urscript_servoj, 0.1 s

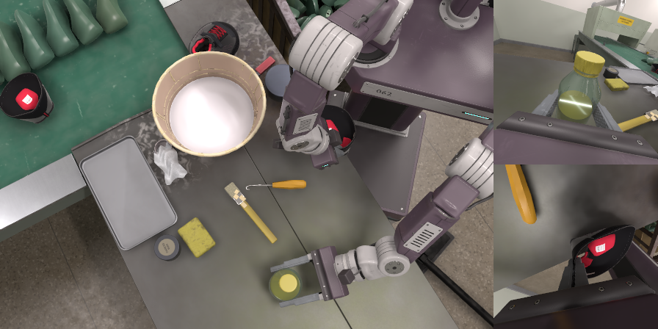R joints 20 48 130 38 32 3, 260 -170 54, -24 44 -87, -87 -49 0, 3. L joints -25 91 47 117 36 42, 614 -222 53, 45 -79 -42, -87 -50 0, 69. Torso joints 697. Camera 674 -281 1192, -27 -8 -96, -27 96 -1
servoj([0.3509, 0.8361, 2.2624, 0.6664, 0.5565, 0.0546]) # right
rq_move(249) # right
servoj([-0.4373, 1.5850, 0.8140, 2.0402, 0.6234, 0.7254]) # left
rq_move(95) # left
set_torso([0.697])

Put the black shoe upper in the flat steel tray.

servoj([0.3496, 0.8205, 2.2650, 0.6544, 0.5668, 0.0701]) # right
rq_move(255) # right
servoj([-0.4373, 1.5833, 0.8161, 2.0375, 0.6215, 0.7279]) # left
rq_move(118) # left
